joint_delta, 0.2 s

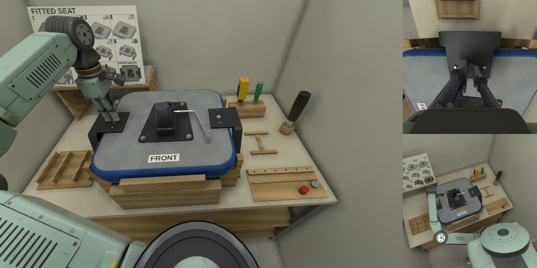R joints -76 106 78 88 75 103 76, 688 269 963, 0 1 -100, 100 -1 0, 11. Torso joints 599. Base. Head -4 47. Camera 235 -6 1328, 68 -5 -73, -7 -100 0

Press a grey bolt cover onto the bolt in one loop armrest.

R504515487489487515509526
